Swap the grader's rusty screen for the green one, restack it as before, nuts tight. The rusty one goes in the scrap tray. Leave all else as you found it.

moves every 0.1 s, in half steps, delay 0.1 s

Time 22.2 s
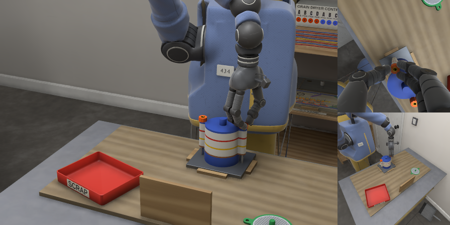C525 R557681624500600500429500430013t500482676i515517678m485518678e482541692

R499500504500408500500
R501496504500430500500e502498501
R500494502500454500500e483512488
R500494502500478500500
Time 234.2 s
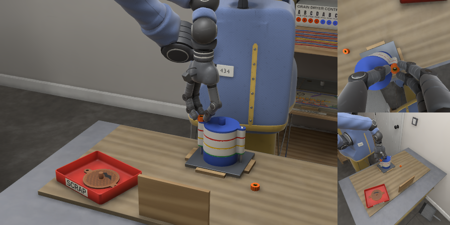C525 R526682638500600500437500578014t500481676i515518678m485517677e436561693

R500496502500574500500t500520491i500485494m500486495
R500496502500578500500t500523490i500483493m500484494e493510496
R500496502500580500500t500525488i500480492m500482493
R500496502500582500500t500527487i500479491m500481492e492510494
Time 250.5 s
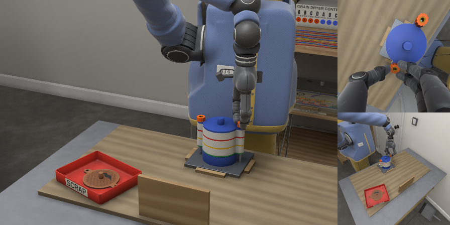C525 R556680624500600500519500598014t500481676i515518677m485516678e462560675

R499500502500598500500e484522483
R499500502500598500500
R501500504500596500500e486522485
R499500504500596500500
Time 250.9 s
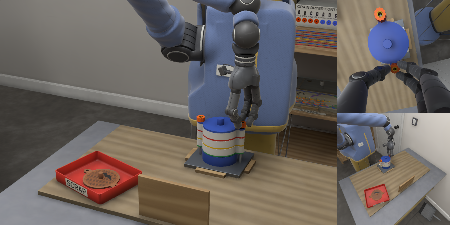C525 R555681624500600500580500560014t500481676i515518677m485516678e459564671

R501500504500596500500e488522484
R501500504500598500500
R501500504500598500500e486520485
R501500504500598498500
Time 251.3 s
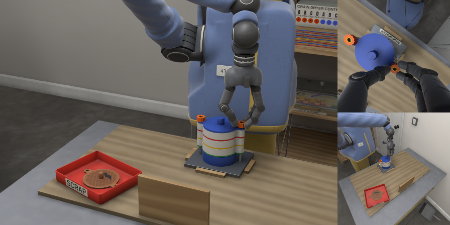C525 R555681624500600500600500490014t500481676i515518677m485516678e457568668

R501500506500596498500e487520487
R501500506500596500500
R503500505500596500500e495518487
R503498505500590500500e494512493
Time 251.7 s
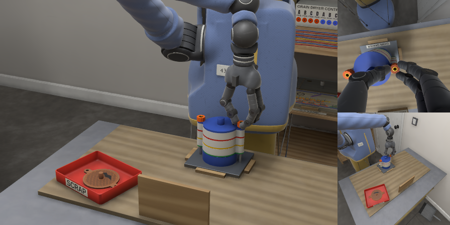C525 R555681625500600500567500426014t500481676i515518678m485516678e455572666

R503494503500566500500e502492508
R503492503500540500500e507478519
R503490503500518500500e503484514
Re499494504
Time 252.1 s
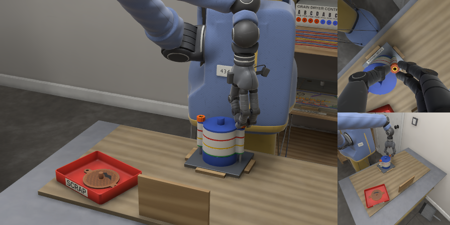C525 R555680625500600500530500405014t500481676i515519678m485517678e457569668

hold
R502492501500500500500
R502494501t500507498i500492497m500496498
R505498503t500502500i500498500m500499500
R505500503500496500500t500499500i500501500m500501500
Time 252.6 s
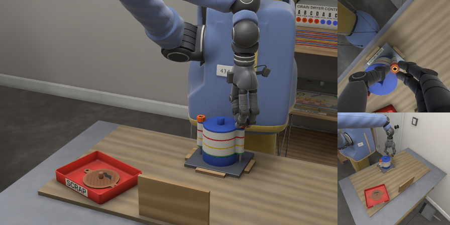C525 R555680625500600500529500404014t500481677i515519678m485517678e457569668

R505500503500492500500t500498500i500503500m500502500
R504500501500486500500t500496500i500504500m500504500
R502498501500476500500t500495500i500505500m500507500
R502494501500460500500t500494500i500505500m500509500e500492508
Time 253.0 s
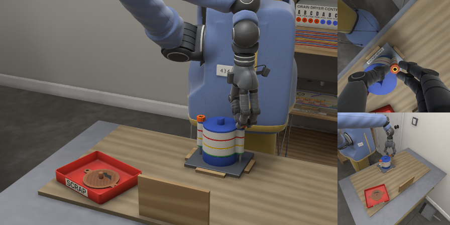C525 R555681625500600500534500406019t500479677i515522678m485519678e457569668

R500494502500434500500i500503500
R500496502500414500500m500503500e505484513
R500498500500408502500
R502498500500406502500m500499500e509484512
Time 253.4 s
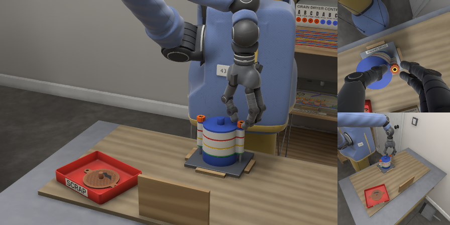C525 R555680625500600500574500432031t500473677i515526678m485527678e458566670

R502500500500404500500
R502498500500406500500e506484515
R502498500498408500500
R502498500498406500500e511484512
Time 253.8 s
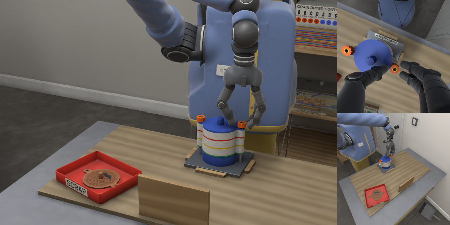C525 R555680624500600500600500507031t500473677i515526678m485526678e460561674

R504498499500406502500
R504498499500406502500e513484513
R504498499500406500500
R502496501500406500500e512482516
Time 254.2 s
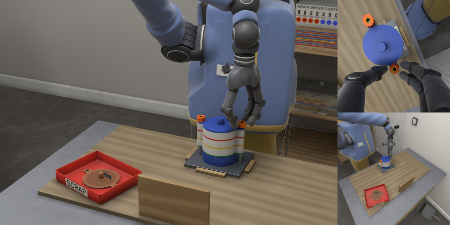C525 R555680624500600500570500571031t500473677i515526678m485526678e463557677

R504496501500408500500
R506498501498406500500e516482515
R504500501498406500500
R505498503500406502500e516482515
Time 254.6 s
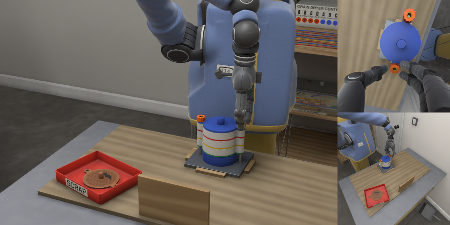C525 R555680624500600500515500599031t500473677i515526678m485526678e466554680

R504496501500402502500
R505496503500402500500e517480519
R503500505500402500500
R503498503500402500500e519482518
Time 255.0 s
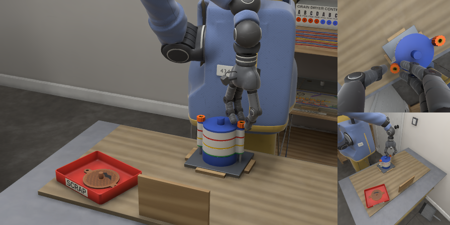C525 R556680624500600500444500583031t500473677i515526678m485526678e471549684

R503498503500402500500
R505496503500400500500
R503498503500402500500e521482518
R503498503500402500500
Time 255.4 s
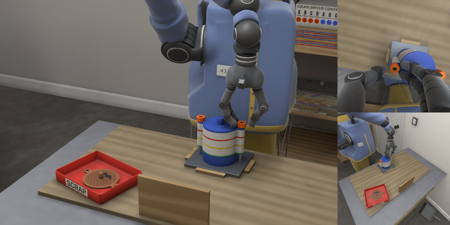C525 R556680624500600501401500513031t500473677i515526678m485526678e476544689

R501496504498402500500e522480522
R501498504498400500500
R501498504500402500500e523484519
R501500504500402502500
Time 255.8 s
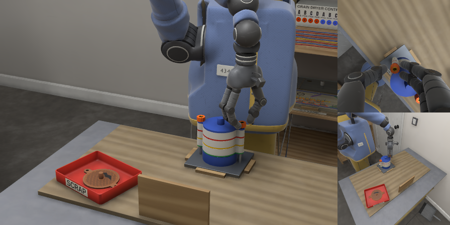C525 R556680625500600500414500449031t500473677i515526678m485526678e480540693

R501498504500400502500
R499498502500408500500
R500500502500436500500e497502497
R500502502500466500500e483514481
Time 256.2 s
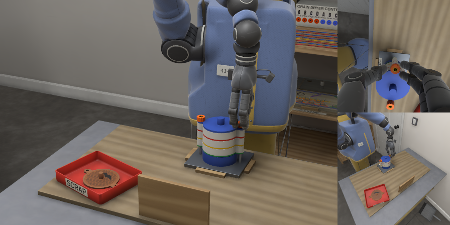C525 R556680625500600500471500404031t500473677i515526678m485526678e485537697

hold
R502500501500498500500
hold
hold
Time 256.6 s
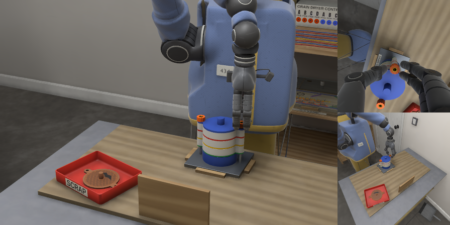C525 R555681625500600500486500401031t500473677i515526678m485526678e483538695

Rt500506500i500495500m500495500e489510488
R500498502500502500500e479514482
R500498500500504500500t500506500i500495500m500495500e479516480
R502498501500506500500t500506500i500495500m500495500e481516482
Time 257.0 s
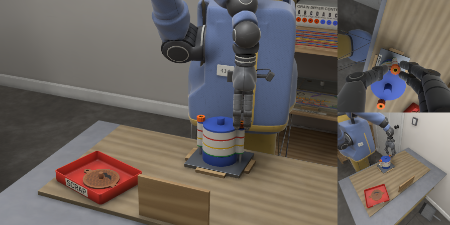C525 R555681625500600500485500401022t500478677i515522678m485522678e480540693

R502498501500510502500t500506500i500495500m500495500e488512486
R502498501500518500500t500501500i500494500m500495500
R504498501500538500500t500504498i500497499m500498499
R504498501500558500500t500510495i500494497m500494497
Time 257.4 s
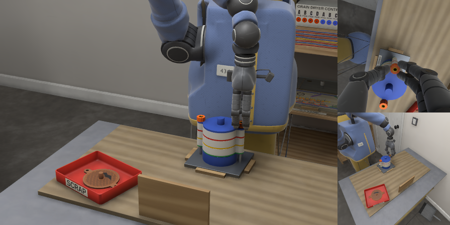C525 R555681625500600500477500403016t500480678i515519679m485519679e478542691

R504500501500576500500t500516493i500490495m500490495e486514483
R504498499500590500500i500489496m500490496
R504496499498596500500t500515494i500489496
R502496500498598500500
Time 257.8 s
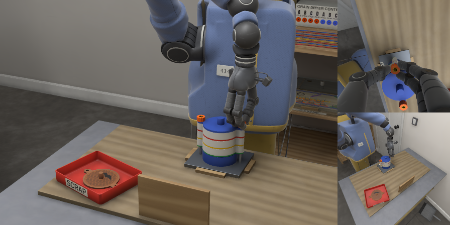C525 R556681625500600500423500437014t500482676i515518678m485517677e473546687

R502496500500598500500e480520478
R501496498500600500500
R500496498500598500500e483520479
R500496500500598500500
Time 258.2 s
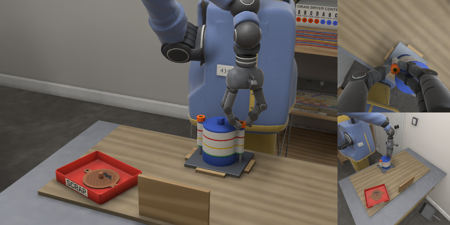C525 R556681624500600500400500507014t500482676i515518678m485517677e469551682

R500496500500598500500e481522482
R498496500500596500500
R498496500500598500500e483522481
R498496500500598500500
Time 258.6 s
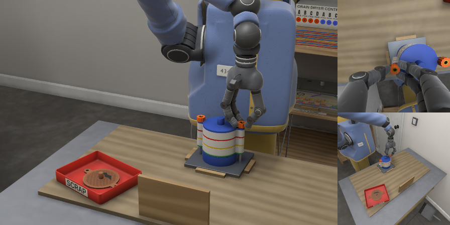C525 R556681624500600500425500566014t500481677i515518678m485517677e466554679

R499496502500598500500e486520483
R499496502500596500500
R499496502500598500500
R499496502500598500500e486520485
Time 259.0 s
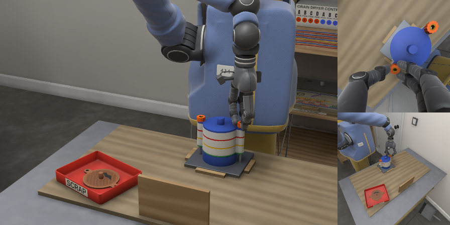C525 R556681624500600500489500599014t500481677i515518678m485517677e463559675

R499496504500596500500
R499496504500594500500
R499496504500594500500e488518486
R499496506500590500500e497504497
